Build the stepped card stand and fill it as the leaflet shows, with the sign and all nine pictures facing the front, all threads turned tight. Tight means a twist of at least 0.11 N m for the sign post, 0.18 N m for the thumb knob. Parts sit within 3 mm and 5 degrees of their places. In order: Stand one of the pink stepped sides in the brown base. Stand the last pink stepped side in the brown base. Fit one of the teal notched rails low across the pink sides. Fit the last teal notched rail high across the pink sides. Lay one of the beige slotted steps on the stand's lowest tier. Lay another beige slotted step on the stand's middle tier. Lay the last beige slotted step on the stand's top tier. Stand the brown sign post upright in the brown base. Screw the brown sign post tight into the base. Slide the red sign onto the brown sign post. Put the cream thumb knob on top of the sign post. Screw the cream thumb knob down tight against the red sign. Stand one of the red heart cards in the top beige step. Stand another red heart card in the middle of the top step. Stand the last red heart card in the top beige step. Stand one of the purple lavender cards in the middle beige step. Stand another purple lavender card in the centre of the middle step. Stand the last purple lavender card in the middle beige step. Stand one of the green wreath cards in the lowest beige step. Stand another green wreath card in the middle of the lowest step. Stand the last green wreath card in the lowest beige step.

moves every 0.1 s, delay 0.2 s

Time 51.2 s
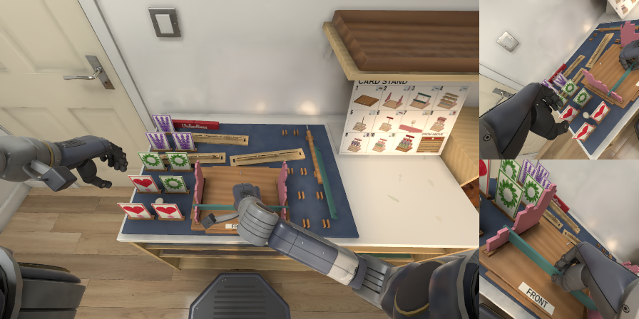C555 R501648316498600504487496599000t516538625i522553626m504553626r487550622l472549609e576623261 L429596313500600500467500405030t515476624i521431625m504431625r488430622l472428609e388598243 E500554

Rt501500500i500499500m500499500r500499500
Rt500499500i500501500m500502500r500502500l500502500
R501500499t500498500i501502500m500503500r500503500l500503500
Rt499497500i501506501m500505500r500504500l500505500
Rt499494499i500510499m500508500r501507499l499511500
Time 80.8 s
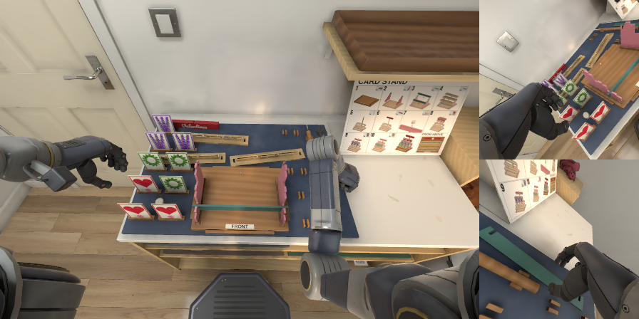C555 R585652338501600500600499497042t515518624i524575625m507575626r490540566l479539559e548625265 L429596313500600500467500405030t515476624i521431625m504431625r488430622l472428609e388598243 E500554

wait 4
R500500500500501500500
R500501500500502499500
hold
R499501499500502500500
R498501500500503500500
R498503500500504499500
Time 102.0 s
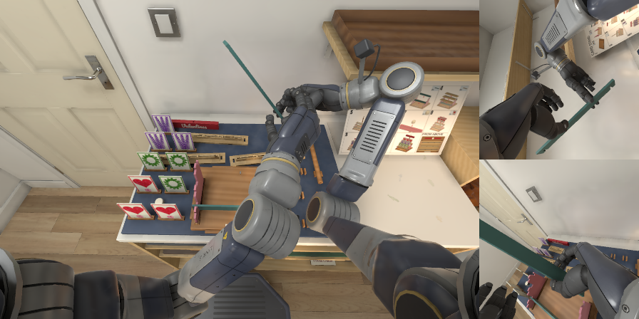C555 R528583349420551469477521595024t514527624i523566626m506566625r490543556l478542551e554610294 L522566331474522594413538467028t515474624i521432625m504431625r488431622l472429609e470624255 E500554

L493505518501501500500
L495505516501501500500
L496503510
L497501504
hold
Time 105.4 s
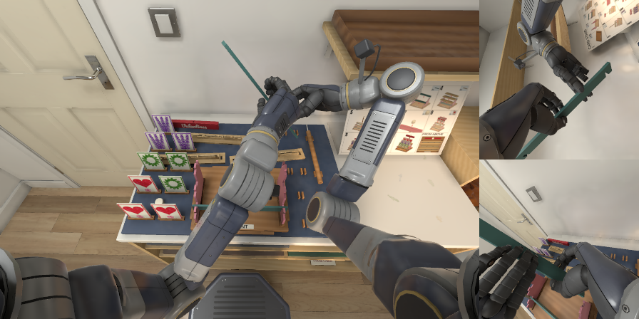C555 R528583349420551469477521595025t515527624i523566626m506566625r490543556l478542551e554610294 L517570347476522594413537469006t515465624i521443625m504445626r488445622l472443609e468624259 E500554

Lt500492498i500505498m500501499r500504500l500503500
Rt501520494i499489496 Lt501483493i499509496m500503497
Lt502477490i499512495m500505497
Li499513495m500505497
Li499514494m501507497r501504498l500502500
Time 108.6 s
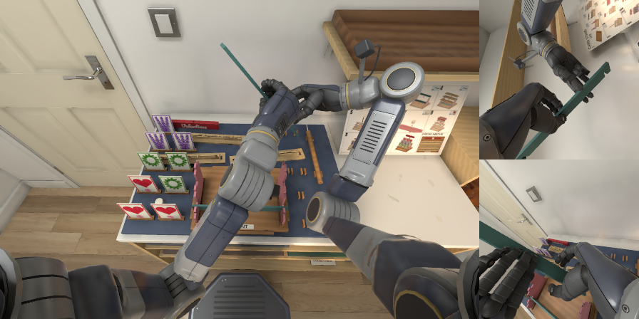C555 R528583349420551469477521595044t514517625i523576625m506576625r490541564l479538558e554610294 L517570347476522594413537469000t516462623i520445625m505448625r488452621l472450609e468624259 E500554

R515489504e521492507
R519488506e523489508
R519487507e523488509
R516489506e519489507
R511492503e512492505
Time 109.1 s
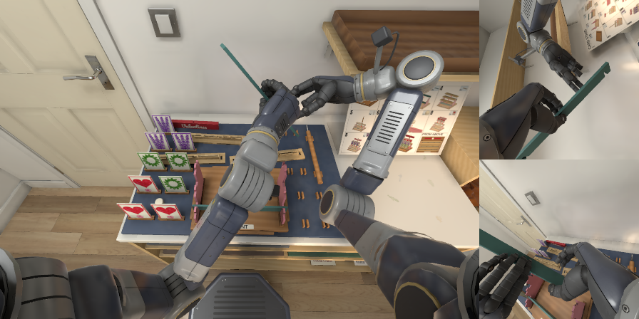C555 R535579352420551469477521595044t514517625i523576625m506576625r490541566l478539560e561607297 L517570347476522594413537469000t516462623i520445625m505448625r488452621l472450609e467624259 E500554

R505495501500500500500e507495503 Lt500479491m500505497r500502499
hold
hold
R499499499
hold
hold
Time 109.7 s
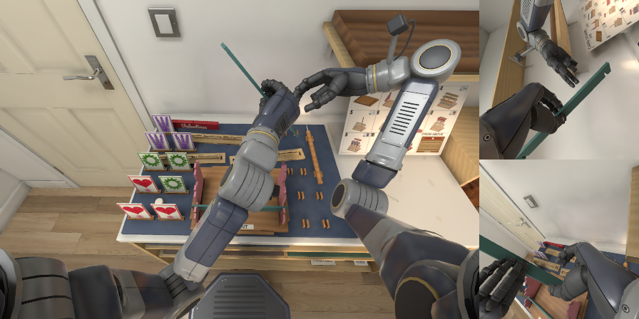C555 R540576354420551469477521595044t514517625i523576625m506576625r490541566l478539560e567604299 L517570347476522594413537469000t516462623i520445625m504448625r488452621l472450609e467624259 E500554

R501500496501500498500t501502500i500499500 L498501499498499499500
R503501493502499496500t501508499i500497500m500497500r500500499l501500499e509501496 L498503498496498499500
R507503488503499493500t500504500r500499500l501500500e518502492 L497506498493496499500
R510505483504498490500t500505499i500497500e524503488 L496510498489494498500
R514507478506498488500t501511498i500494499m500495499r500500498l500500498e529503485 L495513497487493497500
R516508475507497486500t500499500i501499500m500499500r500500501l500500501e531503481 L494514498485492496500
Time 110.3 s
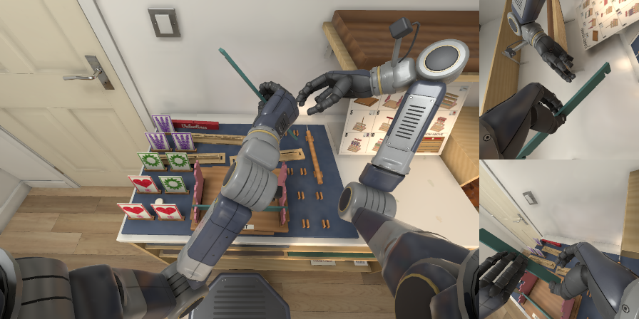C555 R543578350424558470477520595036t515522624i523574625m506574625r490540565l479539559e571604297 L516573347472531591415536462000t515462623i520445625m504448625r488452621l472450609e469624259 E500554

R516509473507497485500r500500501l500500501e531501479 L493515498484491495500
R516509473507497484500e529500479 L492514498484491494500
R516509473507497484500i500501500e526499478 L491514498485491494500
R516508474507497485500e524499477 L491514497485492493500
R516509474507497485500e522500476 L489514497485492492500
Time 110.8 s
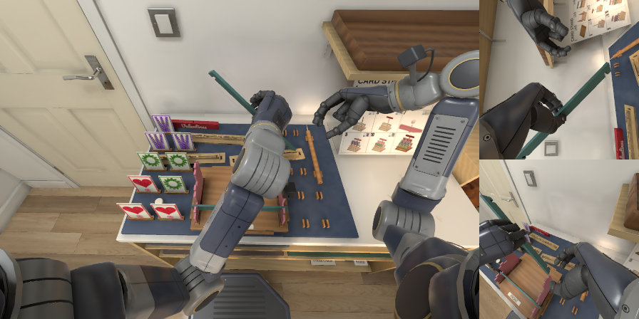C555 R553584337446580476477513596035t515522624i524572625m506572625r490540566l479539560e587606286 L512582346463558573426528439000t515462623i520445625m504448625r488452621l472450609e477620262 E500554

R516510473507497484500e519500474 L488513497486491492500
R516509473508497484500e516501473 L489513498487491491500
R516509474508497485500e516501470 L489514498487491490500
R516510474507497485500e516500466 L489515498487491490500
R516509474507497485500e514499463 L491515498487492490500
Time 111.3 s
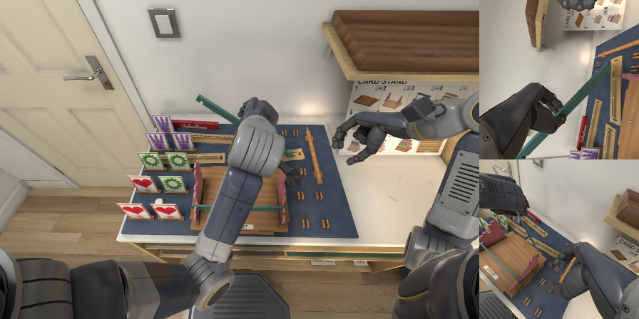C555 R563590323473595487475506597035t515522624i524572625m506572625r490540566l479539560e598606272 L507591344464580548441520422000t515462623i520445625m504448625r488452621l472450609e483617264 E500554

R513508476506497487500e510500465 L491516498488492489500
R510507480505498489500e506500469 L491516499489491488500
R507505487504499492500e504500476 L491517499489491488500i500515494m500505498
R504503492502499495500e502500485 L492517500490492487500
R501501496e501500493 L493518500491492487500
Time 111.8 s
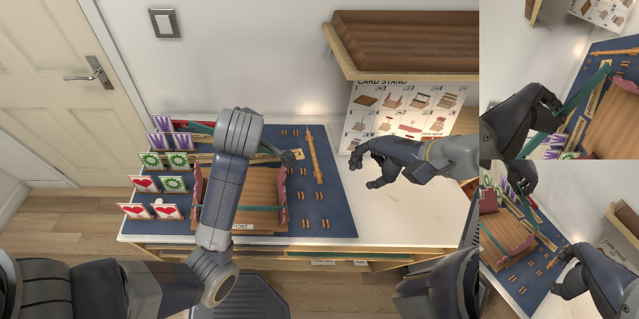C555 R572595312497600498472501596035t515522624i524572625m506572625r490540566l479539560e605607253 L503601343477595522458511410000t515462623i520445625m504448625r488452621l472450609e485615265 E500554

Re501500498 L494517500491491487500t500479492i499514494
L496516499493492487500
L497514499495494489500
L498513499497497494500
L498511499
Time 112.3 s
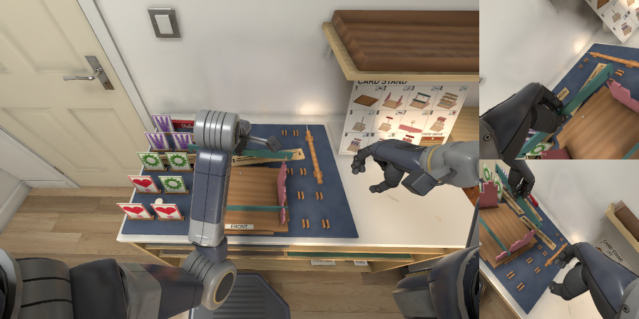C555 R573596311500600499471501596035t515522624i524572625m506572625r490540566l479539560e605606249 L501611342499600504474504403000t515462624i522445625m504448625r487451622l472450609e484616264 E500554

L499507499
L499502499
hold
hold
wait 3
L499505498500498501500
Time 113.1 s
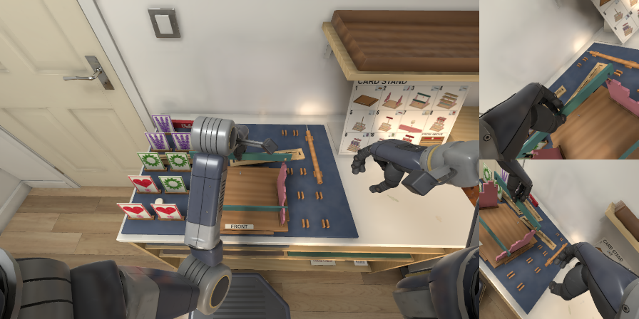C555 R573596311500600499471501596035t515522624i524572625m506572625r490540566l479539560e605606249 L501615342502600502476503403000t515462624i522445625m504448625r487451622l472450609e482618262 E500554

L500512498501497501500
L500513498e495505490
L499511499
L499511499
L499510499
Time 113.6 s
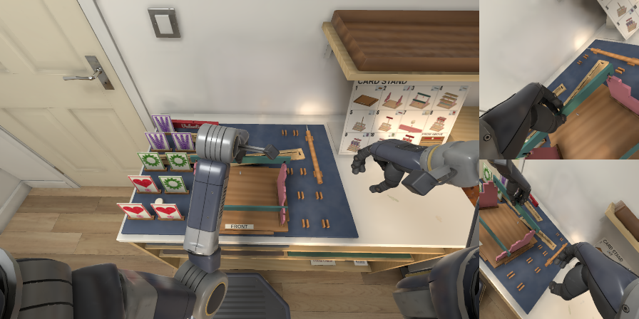C555 R573596311500600499471501596035t515522624i524572625m506572625r490540566l479539560e605606249 L501620342501600503479503402000t515462624i522445625m504448625r487451622l472450609e480619259 E500554

L499507498
L499503497
L499502496
L499502496
L498502498
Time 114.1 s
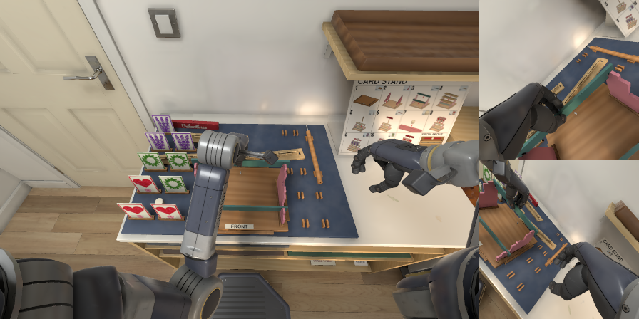C555 R573596311500600499471501596035t515522624i524572625m506572625r490540566l479539560e605606249 L501623342502600503479503402000t515462624i522445625m504448625r487451622l472450609e477621257 E500554

L499502499
L499502499
L499500499
hold
hold
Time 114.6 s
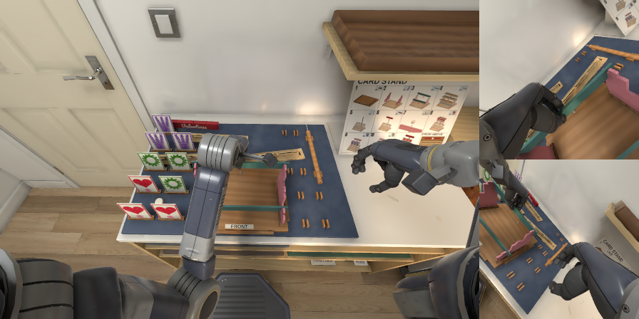C555 R573596311500600499471501596035t515522624i524572625m506572625r490540566l479539560e605606249 L501625341501600503479503402000t515462624i522445625m504448625r487451622l472450609e476622256 E500554

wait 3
L499502499
L499504500500499501500
L499505500499499501500
L499504499
L499502499
Lt500479491m500504498r501504498
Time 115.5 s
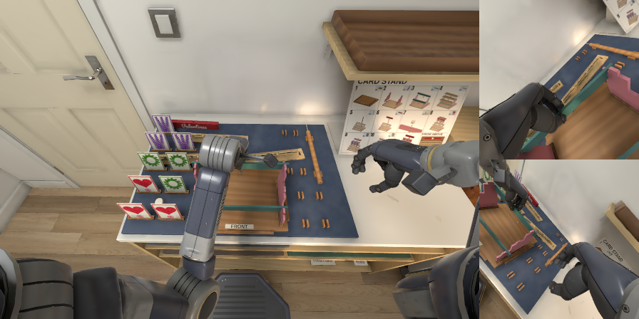C555 R573596311500600499471501596035t515522624i524572625m506572625r490540566l479539560e605606249 L501626342500600502479502402000t515462624i522445625m504448625r487451622l472450609e475622256 E500554

L499500499
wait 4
L498501500
hold
hold
hold
Lt500489496i499507497m500502499r500502499
Lt500500501i500501500m500501500r500501500
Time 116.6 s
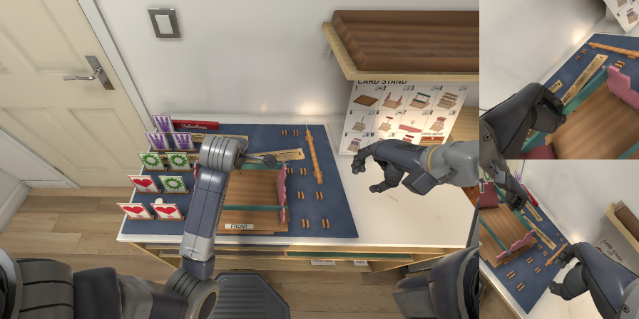C555 R573596311500600499471501596035t515522624i524572625m506572625r490540566l479539560e605606249 L501627342501600502479502402001t515462624i522445625m503448625r488451622l472450609e475622256 E500554

Lt500501500i500498500m500498500r500498500l500498500
Lt500502500i500497500m500497500r500497500l500497500
Lt500503499i500496500m500495500r500495500l500495500
Lt500504499i500495500m500493500r500492500l500491500
Lt500503500i500497500r500492500l500489500
Lt500501500r500493500l501494500
Ll500496500
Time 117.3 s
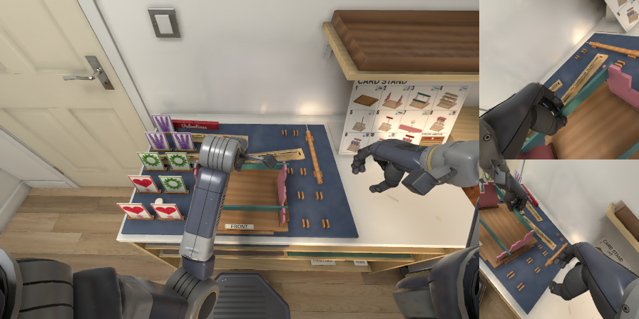C555 R573596311500600499471501596035t515522624i524572625m506572625r490540566l479539560e605606249 L501628342500600502480502402011t515467624i522440625m503442625r487445622l472444609e475622256 E500554

Lm501499500
Ll500499500
hold
hold
L499494499
L499486499t500505500i499495500m500495500r500495500l500495500
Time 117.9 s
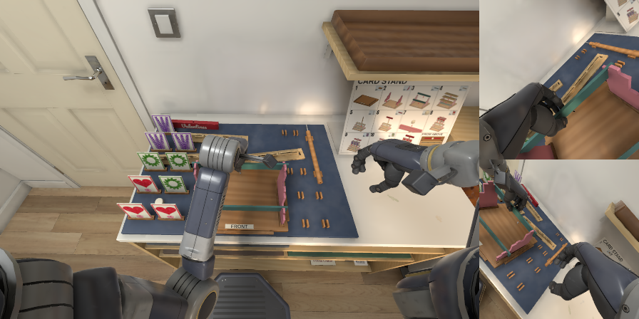C555 R573596311500600499471501596035t515522624i524572625m506572625r490540566l479539560e605606249 L501627342500600502480502402014t515468624i522439625m504438625r487438622l472436609e475622256 E500554

L500476499i499494500l500494500
L503472502500499500500r500496500
L512483514500498500500i500498500
L522500526499497500500
L528515532499497500500
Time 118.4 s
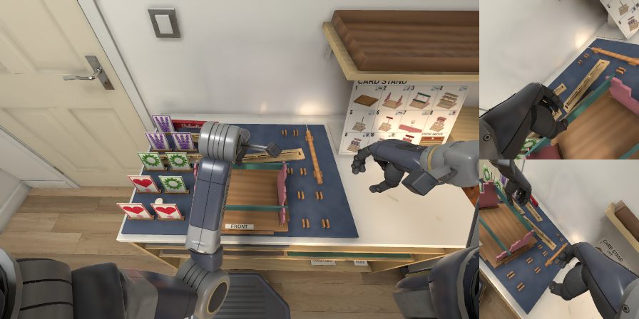C555 R573596311500600499471501596035t515522624i524572625m506572625r490540566l479539560e605606249 L502618343500600502480502402024t515473624i521434625m504434625r487433622l472431609e481619260 E500554

L529524534500497500500
L528528534500496500500
R499499498 L528529533501496500500
L528530532501497500500e511485516
L526532529501497499500
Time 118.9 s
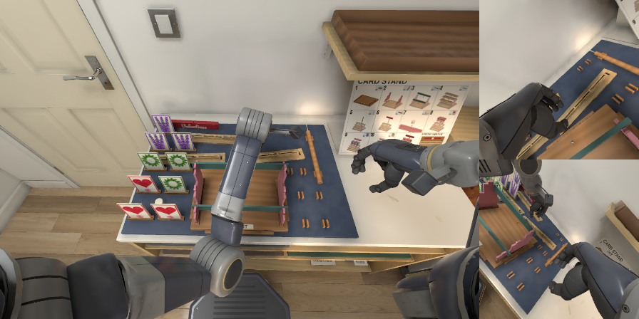C555 R573596311500600499471501596035t515522624i524572625m506572625r490540566l479539560e605606249 L517628361499600500487500401024t515473624i521433625m504433625r487433622l472430609e488612269 E500554

L519534520501497499500
L510534512501497499500
L504526504
L500517500
L499509498
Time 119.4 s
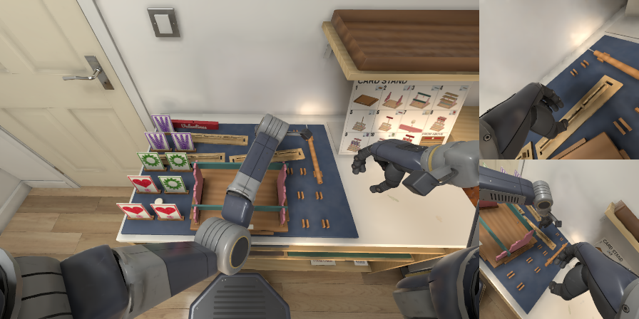C555 R573596310500600499471501596035t515522624i524572625m506572625r490540566l479539560e605606249 L528646373499600500492500400024t515473624i521433625m504433625r487433622l472430609e491605277 E500554

hold
L499499499500500500500
L499499499
hold
hold
L499503499
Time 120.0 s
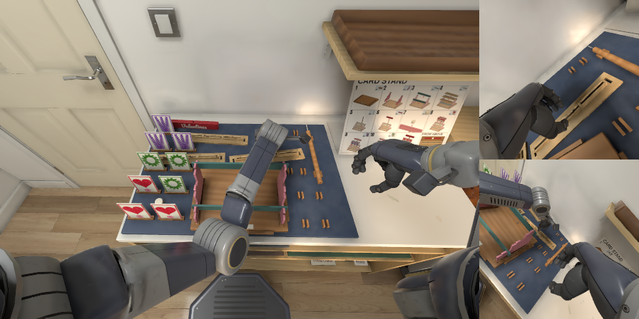C555 R573596310500600499471501596035t515522624i524572625m506572625r490540566l479539560e605606249 L528649373500600500492500400024t515473624i521433625m504433625r487433622l472430609e491606277 E500554

L499507499
L498512498
L498516498t500497500i500504500m500504500r500505500l500504500
L499514499t500496500i500505500m500505500l500505500
L499509499i500505500m500505500r500505500l500505500
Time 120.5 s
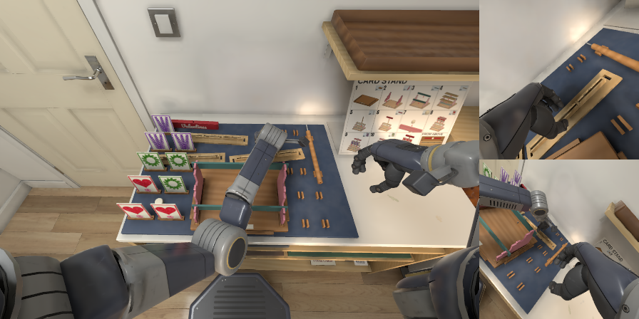C555 R573596310500600499471501596035t515522624i524572625m506572625r490540566l479539560e605606249 L528653373500600500492500400024t515473624i521433625m504434625r487433622l472431609e490607277 E500554

L499504499t500497500i500505500m500505500r500505500l500506500
Lt500497500i500505500m500505500r500505500l500506500
Li500505500m500505500r500506500l500506500
Lt499497500m500505500r500506500l500506500
Lt499501500i500501499m500505500r500506500l500506500
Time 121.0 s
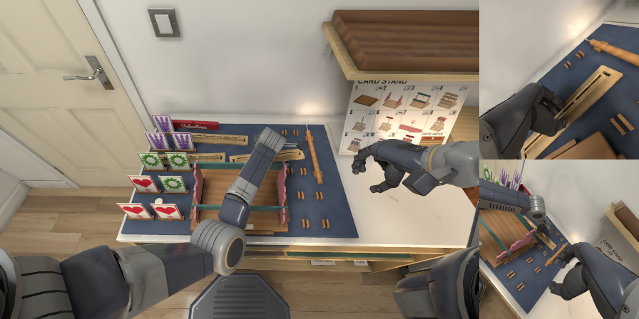C555 R573596310500600499471501596035t515522624i524572625m506572625r490540566l479539560e605606249 L528657373500600500492500400011t516468624i521440626m504442625r487442622l472440609e489607277 E500554

Lt500499500i500503499m500500499
Lt501490497i500507498m500501498
L499500498t502480494i499511497m500503498
L499497498t502476491i499514495m500506498
L499492499r501504498
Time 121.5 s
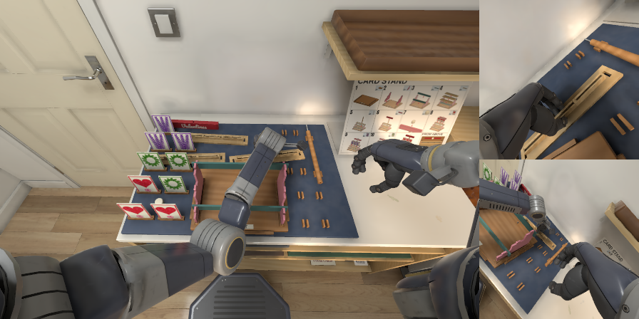C555 R573596310500600499471501596035t515522624i524572625m506572625r490540566l479539560e605606249 L528657373500600500492500400009t515467624i521442626m504445625r487448622l472447609e489607277 E500554

L499485500t502477491i499516494m500507497r501506497l501502500
L500480500
L500483499r501504498
L499488499
hold
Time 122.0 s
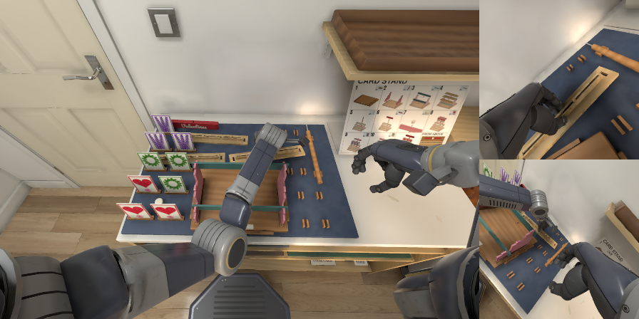C555 R573596310500600499471501596035t515522624i524572625m506572625r490540566l479539560e605606249 L528651373500600500492500400006t516466624i520442626m503446625r488450621l473449609e490607277 E500554

Lr500502499
hold
hold
L499498499
hold
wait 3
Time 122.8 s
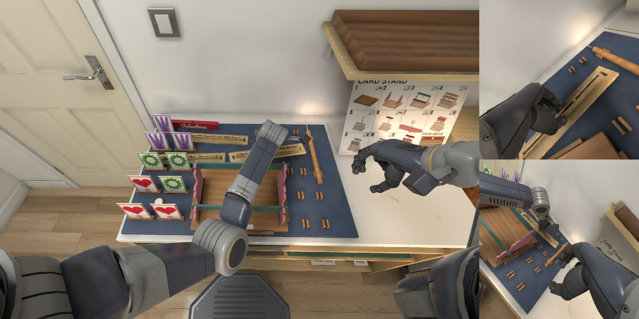C555 R573596310500600499471501596035t515522624i524572625m506572625r490540566l479539560e605606249 L528649373500600500492500400006t516466624i520442626m503446625r488450621l473449609e490606277 E500554

L498494496t500477491r500501499
L496488493
L494478488500501500500e503502490
L492469482500502499500
L490461478500502499500
L489456475500502500500
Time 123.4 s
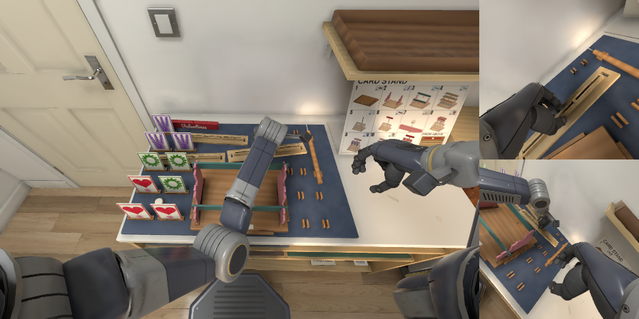C555 R573596310500600499471501596035t515522624i524572625m506572625r490540566l479539560e605606249 L526642369500600501491501400006t515466624i520442626m503446625r487449621l473449609e491607274 E500554

L489454473500503500500
L488456470
L487461465500502500500
L487468458500502500500e502504484
L487478452499502500500
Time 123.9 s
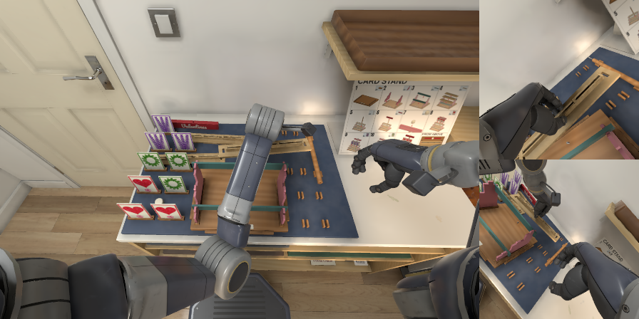C555 R573596310500600499471501596035t515522624i524572625m506572625r490540566l479539560e605606249 L521619355501600502487502401006t515466624i520442626m503446625r487449621l473449609e491610268 E500554

L487488449499502500500
L485497448499502500500
L483505449499502500500
L480513451500502500500
L479520454500503500500t500477491r500501500
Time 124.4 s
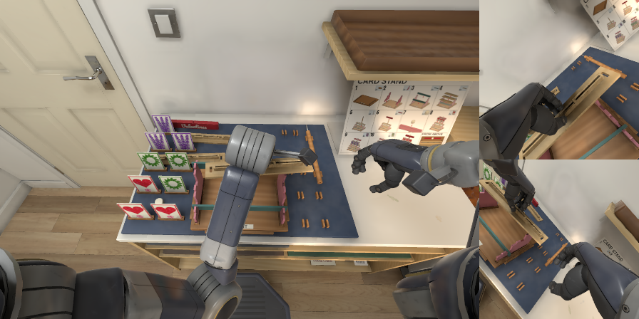C555 R573596311500600499471501596035t515522624i524572625m506572625r490540566l479539560e605606249 L513611329502600502483502401006t515466624i520442626m503446625r487449621l473449609e486616257 E500554

L478526458499503500500
L477531464499503500500
L482533478500503499500
L488532493500503499500
L494523502
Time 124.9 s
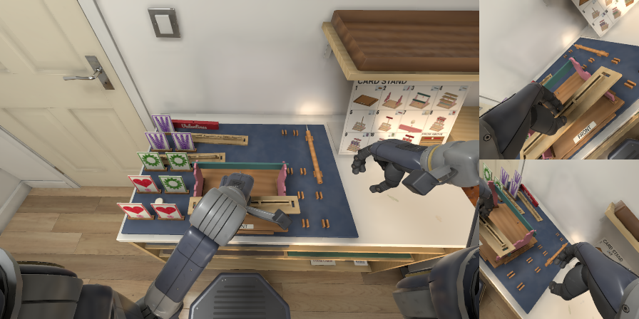C555 R573596311500600499471501596035t515522624i524572625m506572625r490540566l479539560e605606249 L502625307502600503478503403006t515466624i520443626m503446625r487448622l473449609e456628244 E500554

L497514505
L499506503
hold
hold
hold
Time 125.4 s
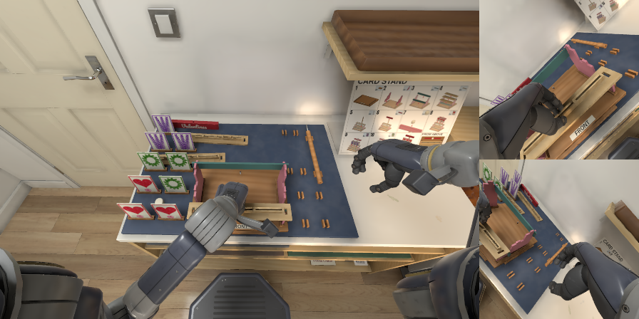C555 R573596311500600499471501596035t515522624i524572625m506572625r490540566l479539560e605606249 L500634308503600502476503403006t515465624i520443626m503446625r487448622l473449609e440628243 E500554

hold
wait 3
L500502502501500501500
L500505504
L500504503501500501500
hold
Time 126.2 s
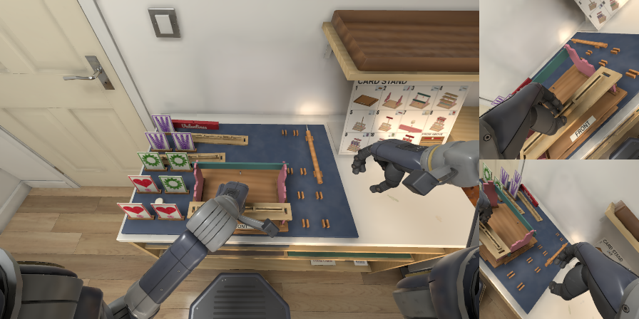C555 R573596311500600499471501596035t515522624i524572625m506572625r490540566l479539560e605606249 L501635309502600503476503403006t515465624i520443626m503446625r487448622l473449609e441628243 E500554

L499499499
hold
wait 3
L499500501
L499501504
L499502505
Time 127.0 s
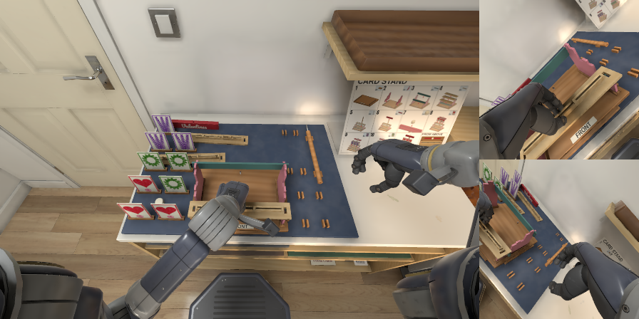C555 R573596311500600499471501596035t515522624i524572625m506572625r490540566l479539560e605606249 L501635310502600504476504403006t515465624i520443626m503446625r487448622l473449609e441628243 E500554

L499503503
L499504501
L499505499
L499505498
L499504498
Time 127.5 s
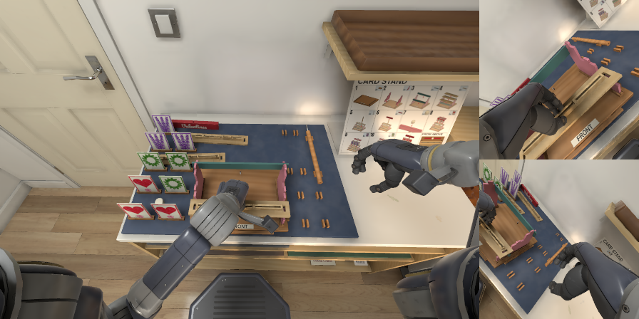C555 R573596311500600499471501596035t515522624i524572625m506572625r490540566l479539560e605606249 L501637312502600504476504403006t515466624i520443626m503446625r487448622l473449609e441628243 E500554

hold
hold
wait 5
L499501499
L499503499
L500504499
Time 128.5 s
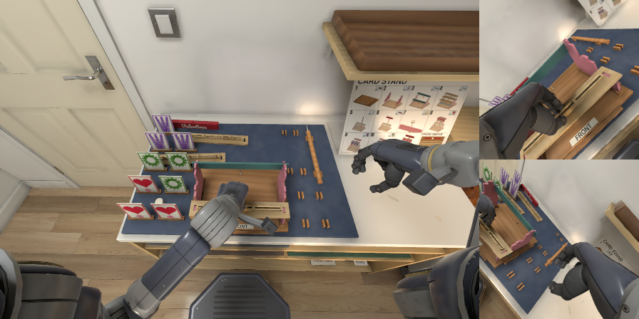C555 R573596311500600499471501596035t515522624i524572625m506572625r490540566l479539560e605606249 L501639312502600504476504403006t515465624i520443626m503446625r487448622l473449609e439627242 E500554

L500503499
hold
Lt499477491m501505498
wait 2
L499501499t500488496i500508497m500503499r500501500
Lt501500500i500501500m499500500r500501500
Lt500502500i500499500m500499500r500498500l500498500
Lt500503500i500497500m500497500r500497500l500497500
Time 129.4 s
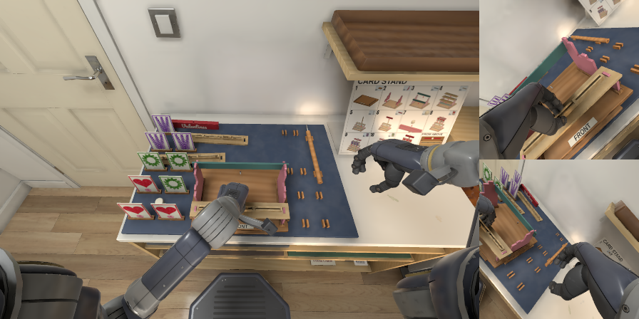C555 R573596311500600499471501596035t515522624i524572625m506572625r490540566l479539560e605606249 L501640312502600504476504403008t515466624i519442626m503445626r487448622l473449609e438627242 E500554

Lt500503500i500496500m500496500r500496500l500495500
Lt500507500i500492499m500491499r501493499l500492500
Lt500508500i501495499r500489500l500490500
Lt500508501m501495500r500491500l501492500
Li501500500l500493500
Lt500505501
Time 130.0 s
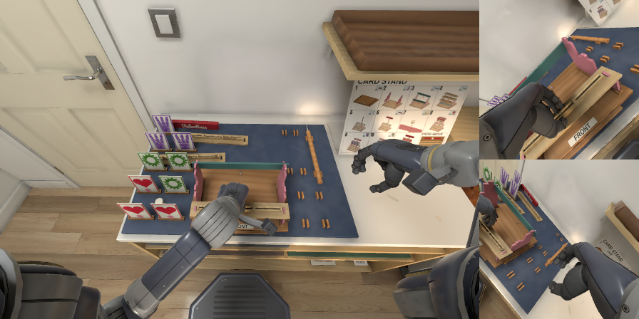C555 R573596311500600499471501596035t515522624i524572625m506572625r490540566l479539560e605606249 L501641312502600504476504403021t515471623i520434625m503436625r487439621l473440609e438627242 E500554

Ll499497500
Lt500504501
hold
hold
L499496498
L499490496t500504501i500499500m500499500r501498500l500499500
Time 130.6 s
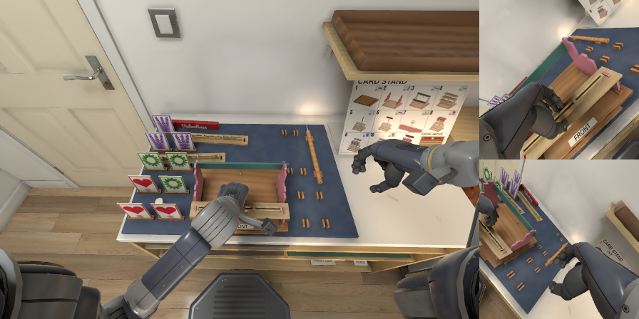C555 R573596311500600499471501596035t515522624i524572625m506572625r490540566l479539560e605606249 L501640312502600504476504403025t515474624i521434625m504434625r487434622l472432609e438627242 E500554

L499480495t500499500
L498472496t500497500r500499500
L497465503
L494461513499501501500e556498506
L491466526t500499499e565493512
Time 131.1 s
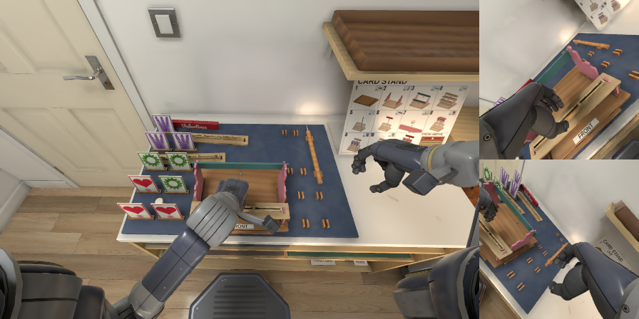C555 R573596311500600499471501596035t515522624i524572625m506572625r490540566l479539560e606606249 L500631311502600504476504403026t515475625i521433625m504434625r488433622l472431609e444628243 E500554

L489474537499501500500e560488520
L487482544t500499500
L487487546500501501500
L486491546500501501500
L487492546500501501500
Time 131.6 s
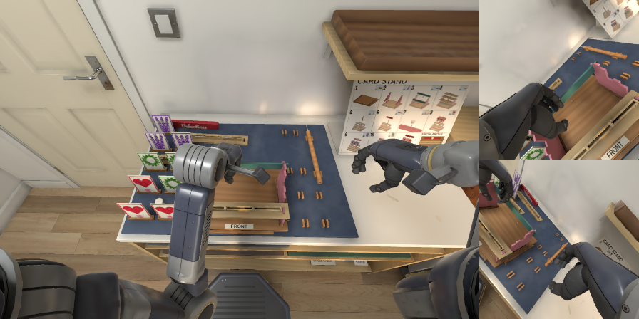C555 R573596311500600499471501596035t515522624i524572625m506572625r490540566l479539560e605606249 L495616329501600502475502403025t515473624i521433625m504434625r487433622l472431609e474623252 E500554

L488489545
L488484543500501500500
L489483537e512476535
L491485529
L494489519501500501500
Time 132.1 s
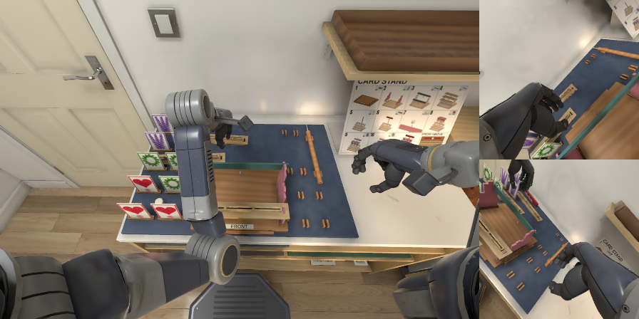C555 R573596311500600499471501596035t515522624i524572625m506572625r490540566l479539560e605606249 L489609354500600500473500404024t515473625i521433625m504434625r487433622l472431609e486611273 E500554

L496492511
L498496504
hold
hold
hold
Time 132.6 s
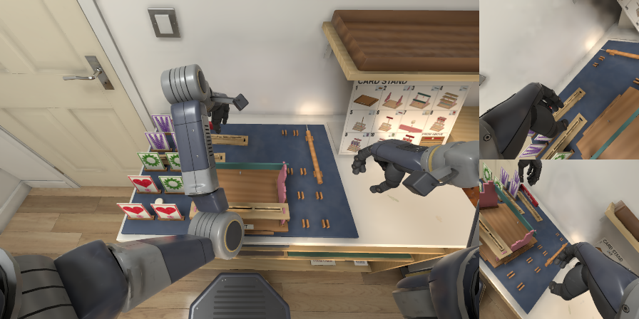C555 R573596310500600499471501596035t515522624i524572625m506572625r490540566l479539560e605606249 L486605362499600500472500404024t515473625i521433625m504434625r487433622l472431609e488604282 E500554

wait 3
L500499499
L501497502501501499500
L503495506502502499500e497499505
L505492511504502500500e493499508
L507490516505502500500e490499511
L510488519506504499500e487499513
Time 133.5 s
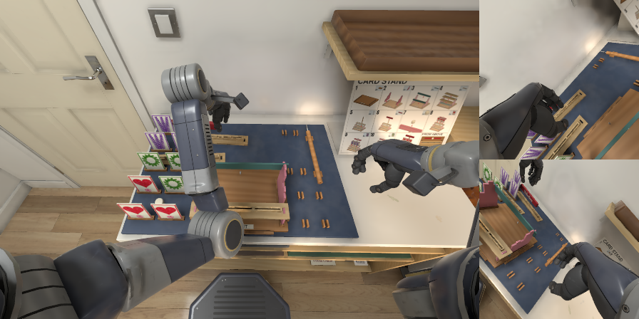C555 R573596310500600499471501596035t515522624i524572625m506572625r490540566l479539560e605606249 L488604364500600502471502404024t515473625i521433625m504434625r487433622l472431609e488604283 E500554

L511488522507505499500e484500515
L512489523507504500500e481500516
L512492523507504500500e477500517
L512496524506505499500e474499517
L510501523505505499500e471498517
